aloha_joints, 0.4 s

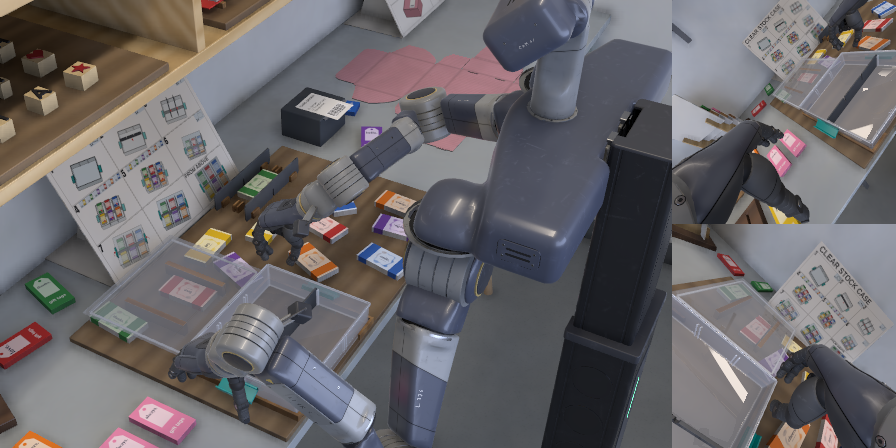R joints 14 67 -90 98 27 -86 78, 485 25 95, 6 -3 -100, 99 9 6, 32, tips 15 23 124, 24 70 126, 6 71 126, -10 40 66, -21 39 60. L joints 90 37 -40 115 65 -109 -31, 342 402 173, 0 0 -100, -94 34 0, 96, tips 15 12 123, 21 -106 124, 4 -106 125, -13 -107 122, -28 -104 102. Torso joints 591. Base. Camera -250 1098 1188, 39 -68 -62, -87 -50 0
[1.575, 0.653, -0.703, 2.000, 1.128, -1.903, -0.538, 1.00, 0.015, 0.012, 0.123, 0.021, -0.106, 0.124, 0.004, -0.106, 0.125, -0.013, -0.107, 0.122, -0.028, -0.104, 0.102, 0.239, 1.161, -1.570, 1.707, 0.466, -1.506, 1.359, 0.33, 0.015, 0.023, 0.124, 0.024, 0.070, 0.126, 0.006, 0.071, 0.126, -0.010, 0.040, 0.066, -0.021, 0.039, 0.060, 0.591, 0.000, 0.000, 0.000]

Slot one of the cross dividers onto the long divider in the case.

[1.574, 0.656, -0.702, 2.000, 1.130, -1.904, -0.536, 1.00, 0.015, 0.012, 0.123, 0.021, -0.106, 0.124, 0.004, -0.106, 0.125, -0.013, -0.107, 0.122, -0.028, -0.104, 0.102, 0.491, 1.189, -1.567, 1.665, 0.556, -1.332, 1.168, 0.34, 0.015, 0.023, 0.124, 0.024, 0.070, 0.126, 0.006, 0.071, 0.126, -0.010, 0.041, 0.066, -0.021, 0.039, 0.060, 0.590, 0.000, 0.000, 0.000]
